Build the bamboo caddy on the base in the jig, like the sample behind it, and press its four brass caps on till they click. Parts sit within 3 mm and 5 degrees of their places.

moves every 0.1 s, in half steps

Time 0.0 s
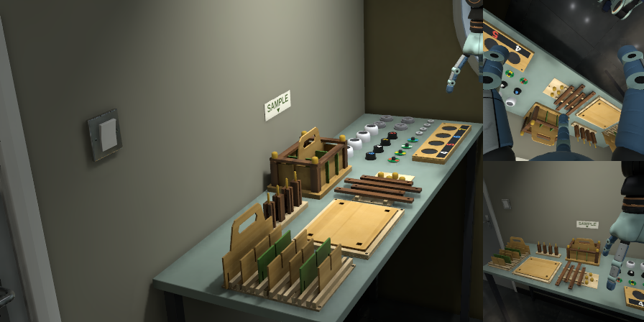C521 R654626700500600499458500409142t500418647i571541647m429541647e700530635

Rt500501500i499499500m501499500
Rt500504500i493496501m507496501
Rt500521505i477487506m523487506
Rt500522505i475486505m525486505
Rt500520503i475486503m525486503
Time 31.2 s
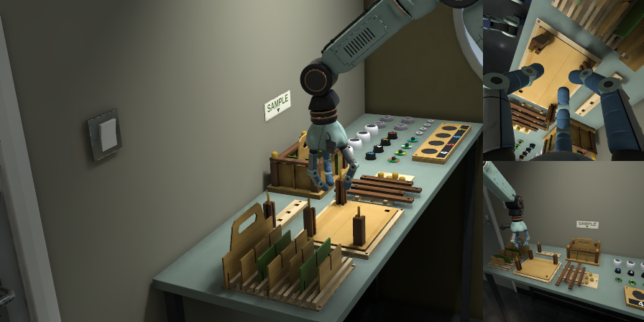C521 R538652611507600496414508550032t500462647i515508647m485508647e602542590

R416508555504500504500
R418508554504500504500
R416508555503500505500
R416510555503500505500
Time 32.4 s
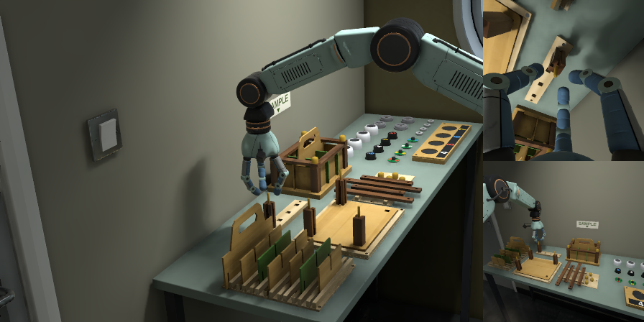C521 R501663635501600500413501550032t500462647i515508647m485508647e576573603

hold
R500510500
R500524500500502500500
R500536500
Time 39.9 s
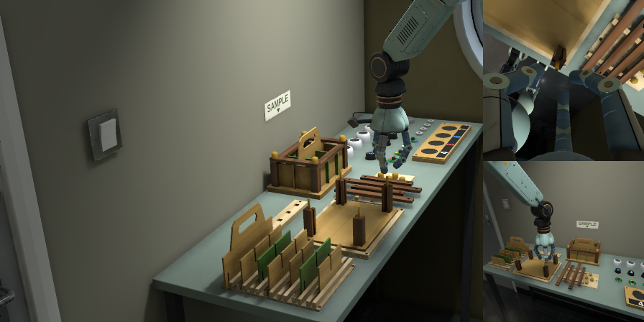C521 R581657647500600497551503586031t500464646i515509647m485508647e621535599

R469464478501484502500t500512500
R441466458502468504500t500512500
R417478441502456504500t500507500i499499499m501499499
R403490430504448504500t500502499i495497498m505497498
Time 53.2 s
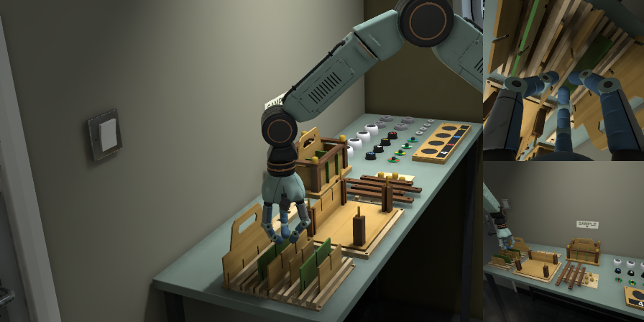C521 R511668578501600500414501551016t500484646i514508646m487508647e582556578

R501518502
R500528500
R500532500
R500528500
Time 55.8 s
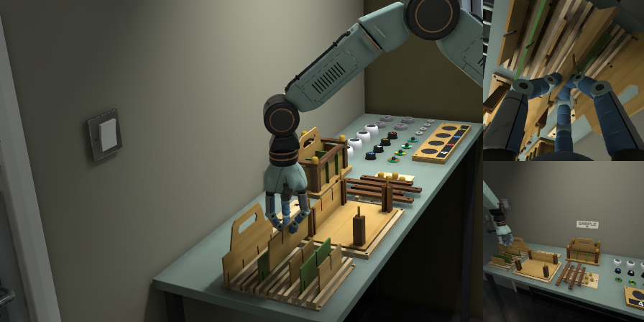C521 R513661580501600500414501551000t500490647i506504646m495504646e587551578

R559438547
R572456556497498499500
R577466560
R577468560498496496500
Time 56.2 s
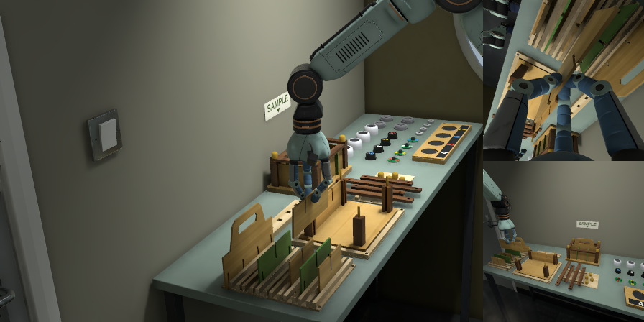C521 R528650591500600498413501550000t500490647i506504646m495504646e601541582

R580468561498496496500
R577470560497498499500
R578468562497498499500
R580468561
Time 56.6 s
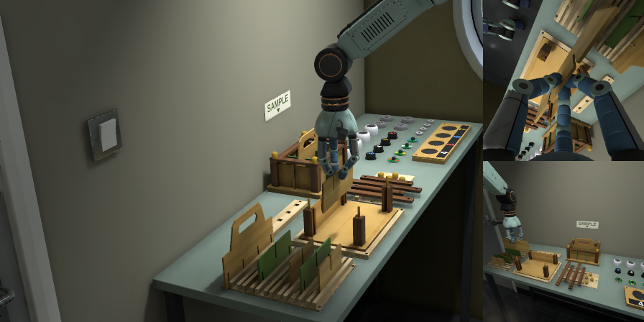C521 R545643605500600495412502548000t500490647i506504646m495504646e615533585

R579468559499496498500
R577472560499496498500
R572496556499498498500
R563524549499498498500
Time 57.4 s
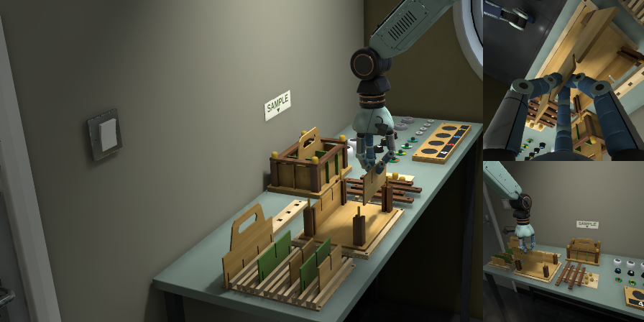C521 R567651622501600493411504545000t500490647i506504646m495504646e621532589

R500516500
hold
hold
hold
R500506500499502498500
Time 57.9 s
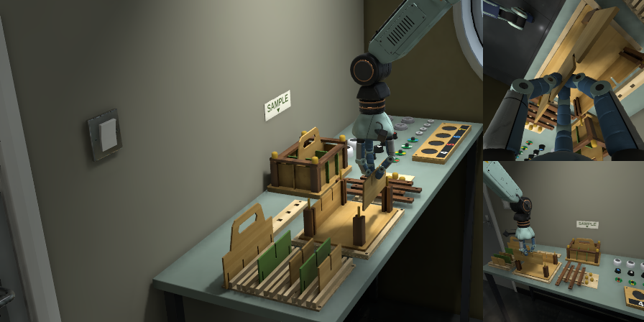C521 R567653622501600493411504545000t500490647i506504646m495504646e620532589

R499512503499504498500
R499512503
R500510504498502501500
R503508505
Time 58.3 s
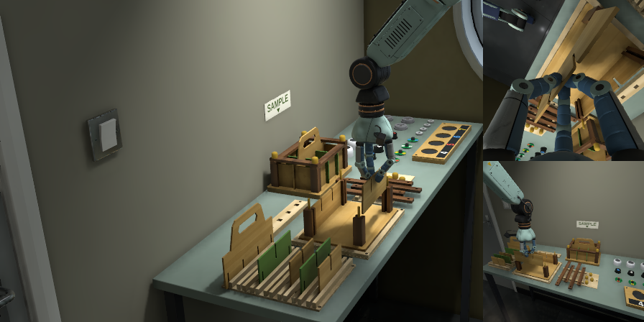C521 R567655622502600493412505547000t500490647i506504646m495504646e618533591

R504504509498502501500
R504502513498504501500
R503502514500506500500
R501502511
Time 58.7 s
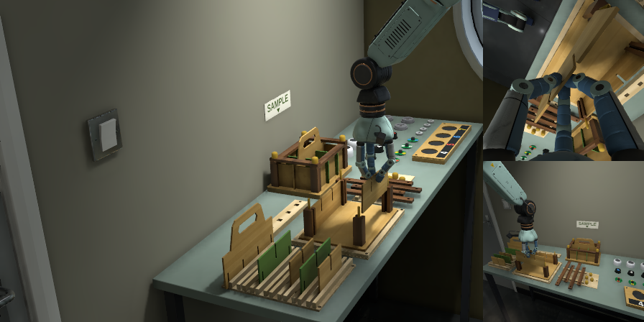C521 R568656625501600491413505549000t500490647i506504646m495504646e618534592

R501502506502504499500
R499504503504502498500
R496506497505500497500
R497506495505500497500
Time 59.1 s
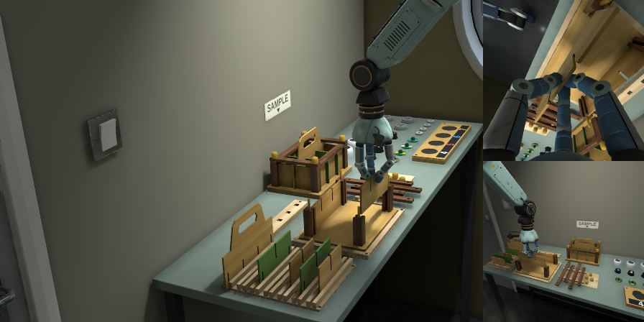C521 R567657625502600494414505551000t500490647i506504646m495504646e617534592

R497506495505500497500
R496508493505500497500
R495510489
R496510493502500499500
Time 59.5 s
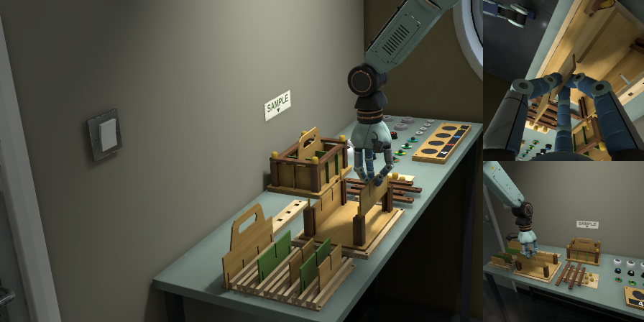C521 R567659624504600497414505551000t500490647i506504646m495504646e616535592

R499512498
R500514500
R500518500
R500526500
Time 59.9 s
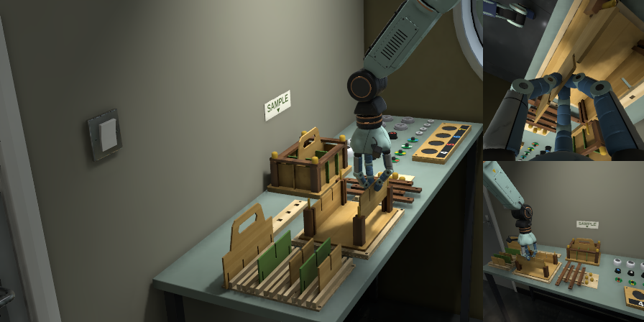C521 R566662623504600498414505551000t500490647i506504646m495504646e614536593

R500532500
R500536500
R500536500
R500530500
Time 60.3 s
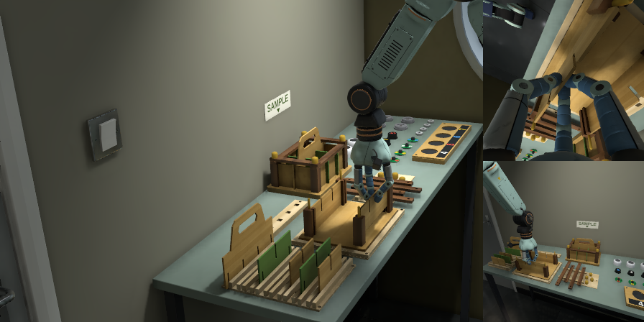C521 R567670623504600498414505551000t500490647i506504646m495504646e609539596

R500522500
R500512500
R500508500
R500504500
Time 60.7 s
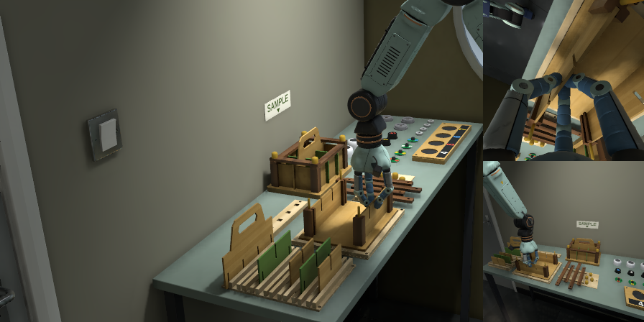C521 R567673623504600498414505551000t500490647i506504646m495504646e607540597

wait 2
Rt500508496i491494494m510494494
R500498500t500501500i499500500m501500500
Rt500498500i502501500m498501500
Rt500496500i503502500m497502500
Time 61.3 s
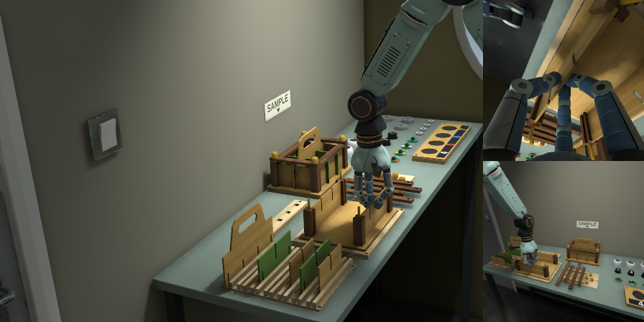C521 R567673623504600498414505551005t500487648i507506646m493506647e607540597

Rt500494499i506502499m494503499
Ri505502500m494502500
Rt500499499i504502500
R500492500t500501500
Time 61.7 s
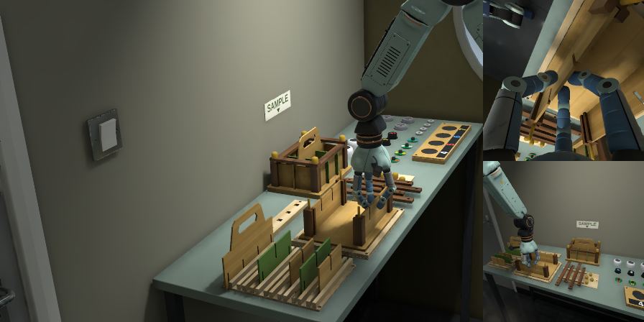C521 R567673623504600498414505551015t500483646i513508646m487508646e607540597

R500480500
R499460498i501500501m499500500
R497434495
R487430478
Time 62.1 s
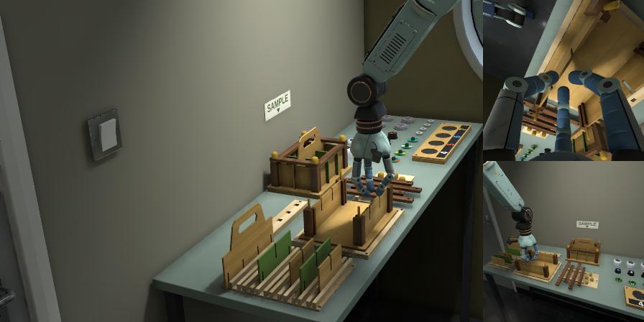C521 R566662622504600498414504551016t500484647i514508647m486508647e613536593

R470446448
R456472426500500500500
R449498416
R448514414499500503500
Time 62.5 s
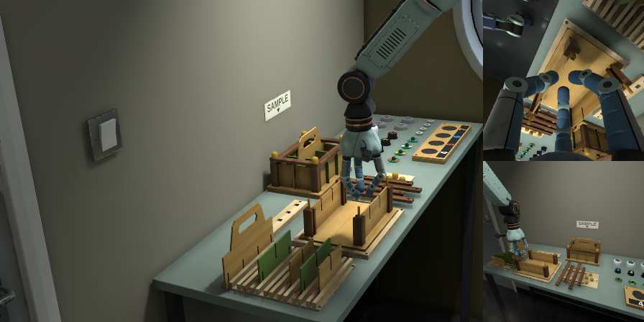C521 R557658606504600499414504551016t500484647i514508647m486508647e614534587

R448518414
R446518411501500502500
R447518412501500502500
R447518412499500503500
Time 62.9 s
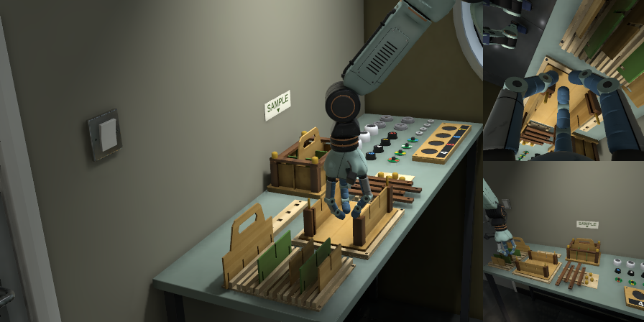C521 R545662587503600500414502551016t500484647i514508647m486508647e606537581

R448518414499500503500
R449518416499500503500
R454520422499500503500
R464520437
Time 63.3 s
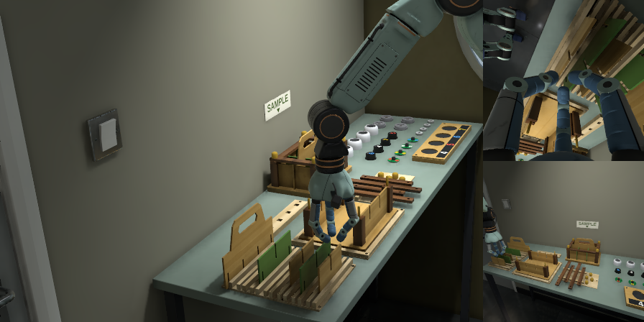C521 R536665571502600500414501551016t500484647i514508647m486508647e597542575

R477520462499500503500
R488514481
hold
R500502500
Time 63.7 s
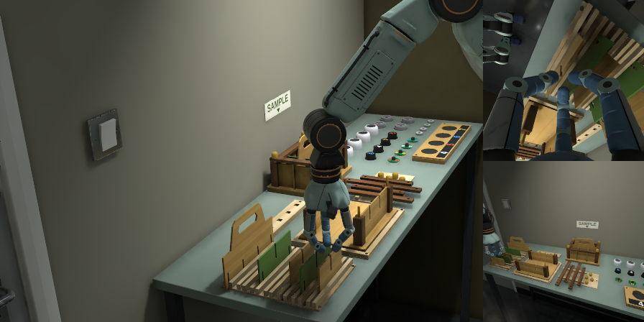C521 R533668565501600500414500551016t500484647i514508647m486508647e594545573

hold
hold
R500508500
R500516500
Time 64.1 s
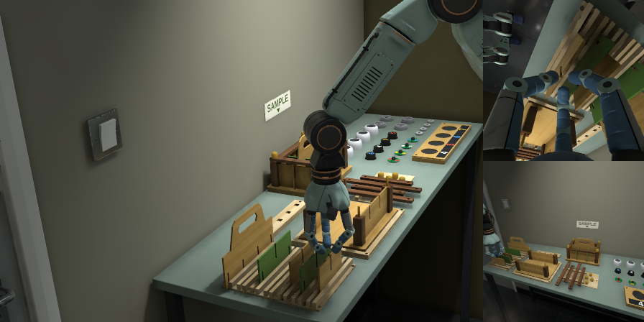C521 R533669565500600500414500551016t500484647i514508647m486508647e594545573

R500526500
R500530500
R500528500
R500520500
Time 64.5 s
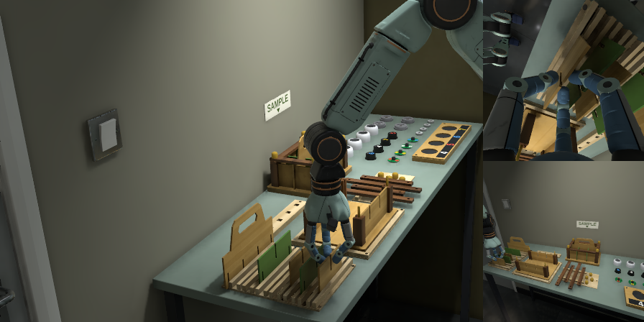C521 R533675565501600500414501551016t500484647i514508647m486508647e590548573

R500510500
hold
R500500500
hold
Rt500505500i495497500m504498500
hold
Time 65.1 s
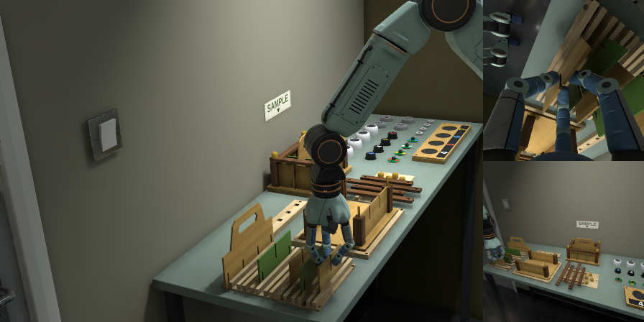C521 R533676565500600500414500551012t500486647i512507647m488507647e590548573

Rt500505500i495497500m504498500
Rt500505500i495497500m505497500
Rt500500499i499499500
Rt500500499i500499499m505497499
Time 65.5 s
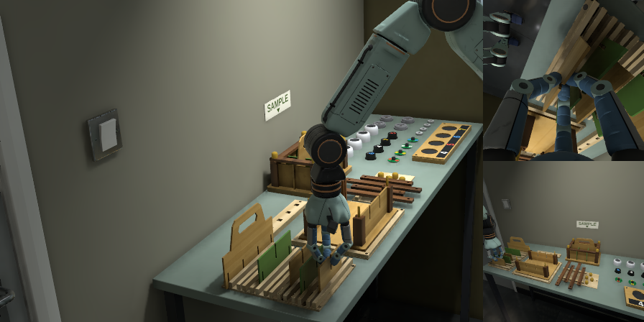C521 R533676565500600500414500551006t500488647i509506648m492505647e590548573

Rt500505498i495496497m504497498
Rt500512495i488492493m509494494
Rt500517492i482489488m514490489
Rt500518490i481488487m517489487
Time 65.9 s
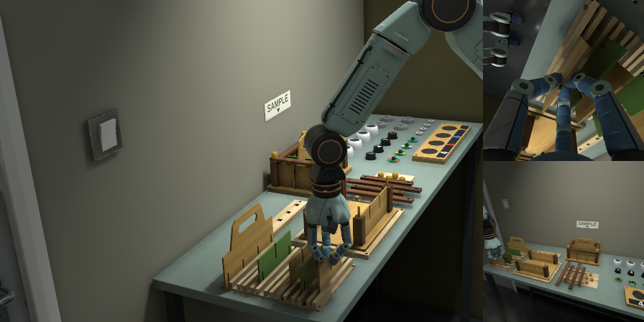C521 R533676565500600500414500551000t500490647i506505646m494505646e590548573

R500498500t500517491i483488488
R500486500t500516491m516488488
R500468500
R499438503500504500500
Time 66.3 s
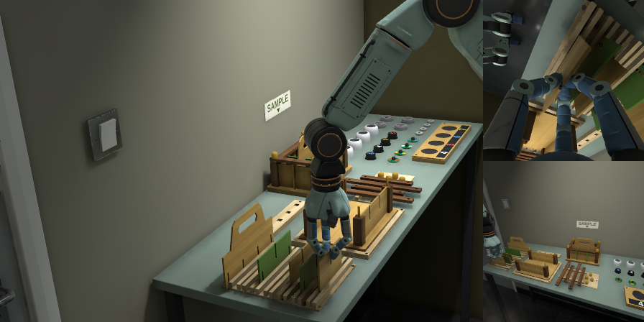C521 R533671565500600500414500551000t500490647i505505646m494505646e592547573

R500414509500510500500
R506410530501528502500
R512420550499546503500
R513440563499558503500i484487488
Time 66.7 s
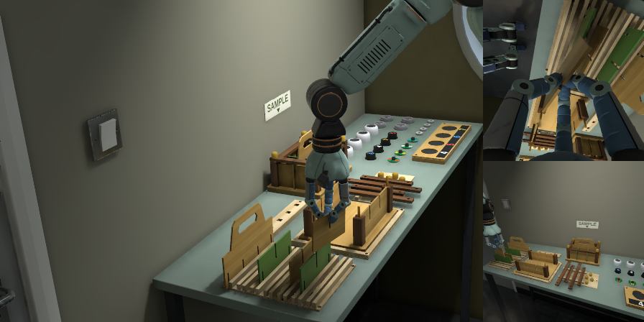C521 R534653573498600500430499571000t500490647i505505646m494505646e603539575

R514456569499564503500
R512464570499566503500
R512464570497566504500
R512464570497564504500
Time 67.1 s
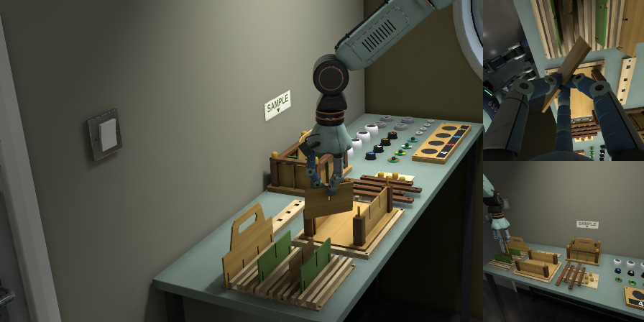C521 R536645589496600499473499596000t500490647i505505646m494505646e611535580

R514466569497564504500
R513466567497564504500
R514468569497564504500i485486489m515487488
R512486564497560504500
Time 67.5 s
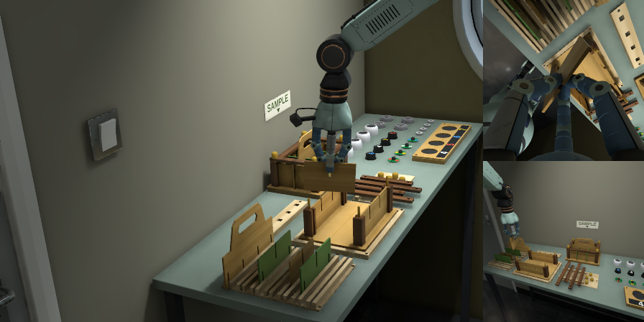C521 R539638603493600499521502598000t500490647i505504646m494504646e616532583

R510512555497552504500
R506550535499534503500
R503576514500514500500
R500568504500504500500
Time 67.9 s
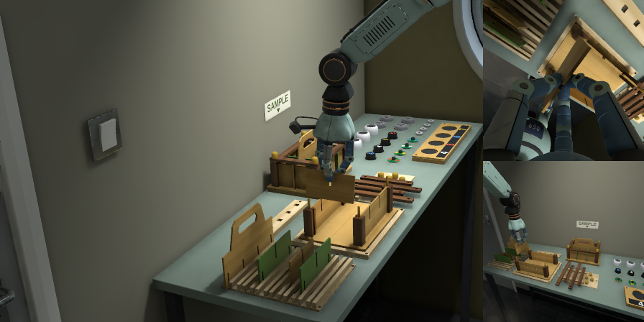C521 R540649610492600500541504591000t500490647i505504646m494504646e613535586

R500544500
R502520499
hold
hold
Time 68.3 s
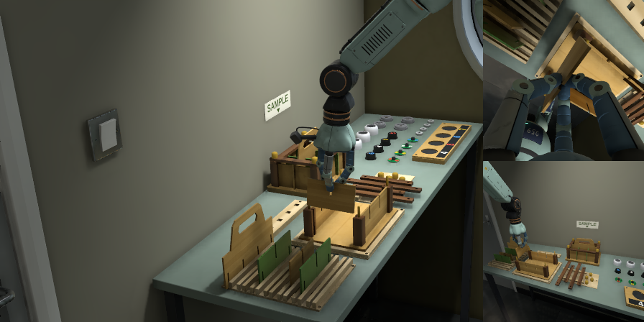C521 R540653610491600500541504591000t500490647i505504646m494504646e610536587

hold
R500504500503502501500t500517490i486486488m515487488
R501510502504504503500
R503512501504504504500
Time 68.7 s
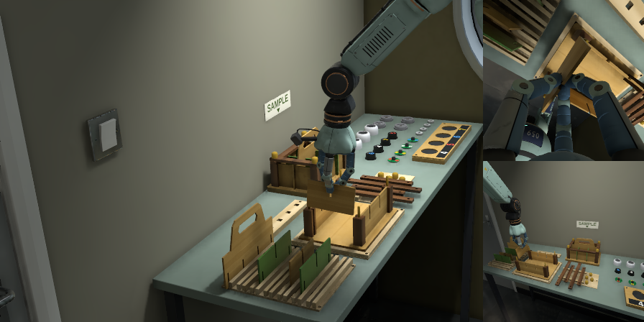C521 R541655610490599502543503590000t500490647i505504646m494504646e610536587

R504512500
R507508496502502504500
R509504496
R513502496501506502500i487486489m514487488
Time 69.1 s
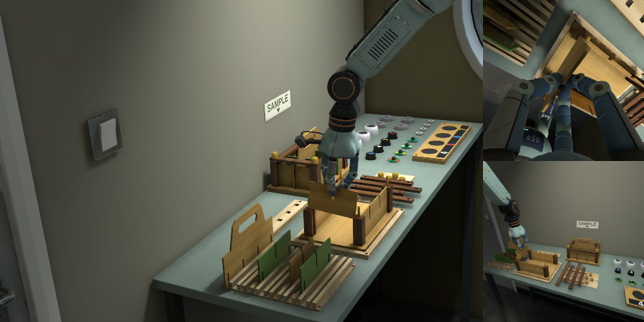C521 R542656609488599503545502589000t500490647i505504646m494504646e611536586

R514502497500510500500
R510502497499508498500
R506504499498506496500
R501504502497504495500
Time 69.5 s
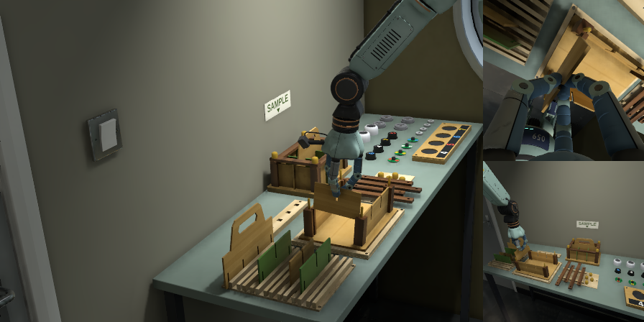C521 R544657609489599503550502587000t500490647i505504646m494504646e612535586

R496506504494502492500
R493506504494500492500
R491506504496500493500
R489508505496500493500
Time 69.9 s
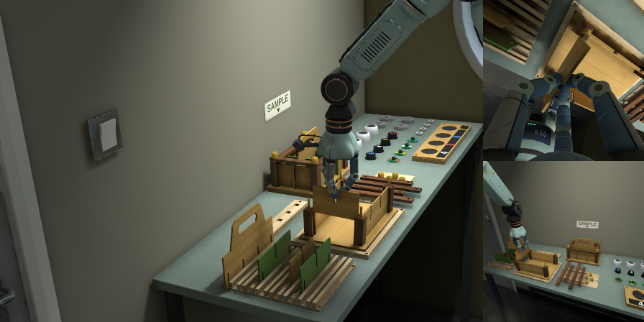C521 R543658610495600500550502586000t500490647i505504646m494504646e608537588

R490510507496500493500
R494510505t500518490i488486490m513487489
R496512502
R500514500
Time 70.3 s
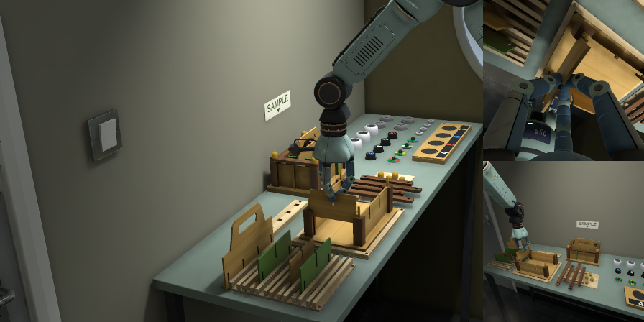C521 R542661611498600499550502586000t500490647i505504646m494504646e604540589

R502518499
R500526500
R498532501
R500536500
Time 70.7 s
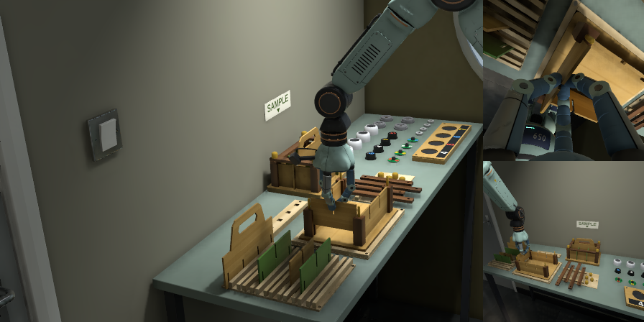C521 R542667611498600499550502586000t500490647i505504646m494504646e601542591

R500538500
R500528500
R500520500
R502514499
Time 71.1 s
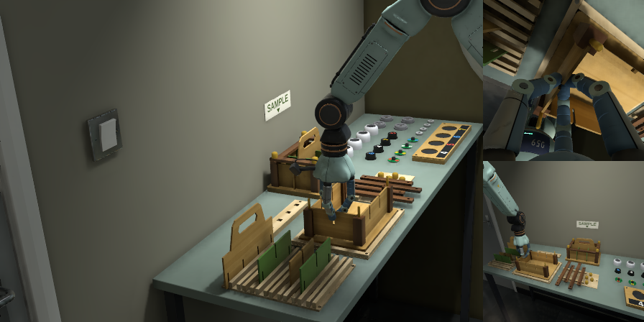C521 R542673611498600499550502586000t500490647i505504646m494504646e598545592

R500510500t500519489i489485490
R500504500
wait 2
Rt500514492i491491493m510491492
R500498500t500505498i497496498m503496498
Rt500499500i501500500m499500500
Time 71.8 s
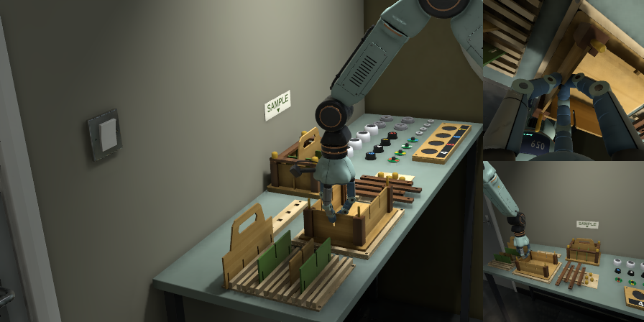C521 R542673611498600499550502586001t500489647i506504647m494504646e597545592

Rt500497500i503501500m497501500
Rt500496499i504502499m496502499
Rt500495499i508504500m493504500
hold
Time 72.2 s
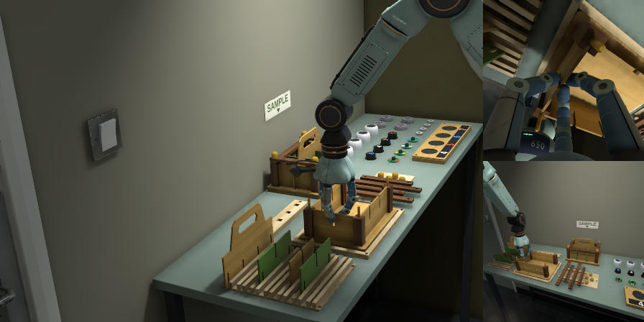C521 R542673611498600499550502586011t500484647i510506646m489506646e597545592

Rt500499500i504502501m497502501
R500492500t500501500
R500480500
R499460498500498500500
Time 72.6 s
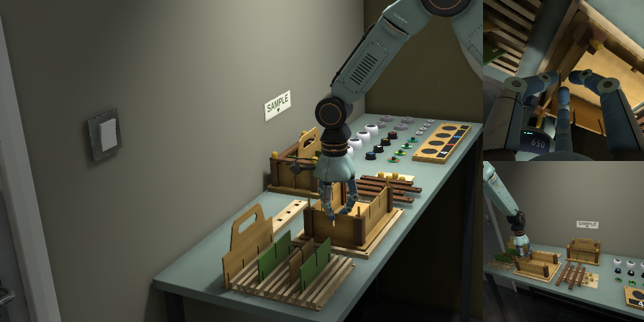C521 R542671611498600499550502586017t500484647i514508647m486508647e599544592

R497438495
R486444476500492500500
R471470450500480500500
R456496430501472497500
